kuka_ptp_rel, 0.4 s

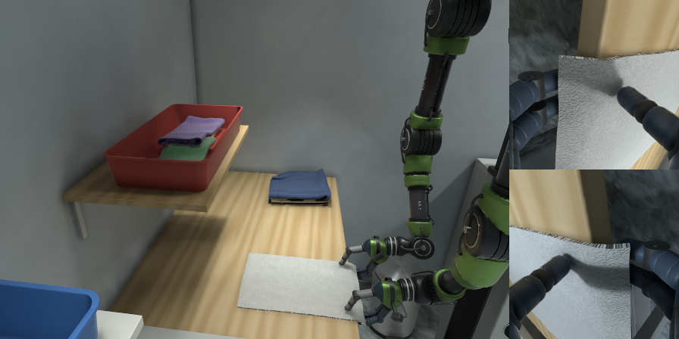R joints -95 -13 47 -80 -89 -31, 276 -115 1, 69 0 -72, -72 7 -69, 40, tips 0 -29 146, 12 28 147, -12 28 146. L joints -94 -8 43 -81 -89 -32, 276 78 3, 70 0 -72, 72 6 69, 38, tips 0 28 145, 12 -28 146, -12 -28 147. Torso joints 810. Base. Camera 465 837 806, 13 -89 -43, -99 -14 0

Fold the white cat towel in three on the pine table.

R: PTP_REL {A1 -1.54, A2 -1.22, A3 2.90, A4 1.26, A5 -1.19, A6 -1.49}
R: GRIP(23.3)
R: SET_thumb({thumb_x 0.0, thumb_y 6.6, thumb_z 0.0})
R: SET_index({index_x 0.0, index_y -5.4, index_z 0.0})
R: SET_middle({middle_x 0.0, middle_y -4.2, middle_z 0.0})
L: PTP_REL {A1 -2.02, A2 -1.21, A3 2.78, A4 1.64, A5 -1.44, A6 -1.34}
L: GRIP(24.7)
L: SET_thumb({thumb_x 0.0, thumb_y -3.8, thumb_z -0.1})
L: SET_index({index_x 0.0, index_y 5.3, index_z 0.0})
L: SET_middle({middle_x 0.0, middle_y 5.4, middle_z 0.0})
